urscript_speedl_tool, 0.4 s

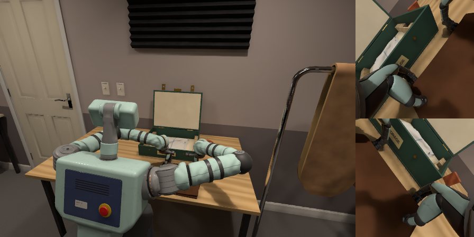R 127 687 899, -1 98 -18, 4 18 98, 39, tips 13 13 104, 18 64 105, 3 65 105. L -57 686 935, -6 98 -17, -32 -18 -93, 39, tips 12 -13 105, 18 -66 105, 4 -64 105. Base. Camera 703, 0 37 93, 100 -1 0

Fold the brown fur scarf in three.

speedl(in_tool([0.000, 0.001, 0.001, 0.00, 0.00, 0.00]), a=5) # right
rq_move(202) # right
set_thumb([-0.002, 0.006, 0.000]) # right
set_index([0.000, -0.003, 0.000]) # right
set_middle([0.000, -0.014, 0.000]) # right
speedl(in_tool([0.000, -0.001, 0.000, 0.00, 0.00, 0.00]), a=5) # left
rq_move(204) # left
set_thumb([0.000, -0.009, 0.000]) # left
set_index([0.000, 0.003, 0.000]) # left
set_middle([0.000, 0.013, 0.000]) # left
set_base([0.000, 0.000, 0.000])
